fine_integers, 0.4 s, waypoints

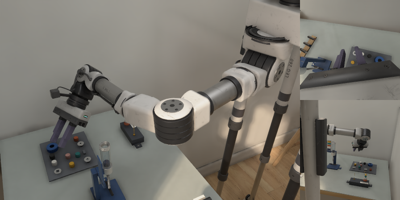R 828 -210 133, 63 29 -72, 42 -91 0, 30. Base. Camera 892 515 724, -40 -74 -55, -88 47 0
82830,-21004,13286,-27063,-6056,-10958,2994,0,0,0

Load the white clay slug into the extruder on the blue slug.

85232,-25045,6694,-25942,-8378,-10519,2993,2,2,0
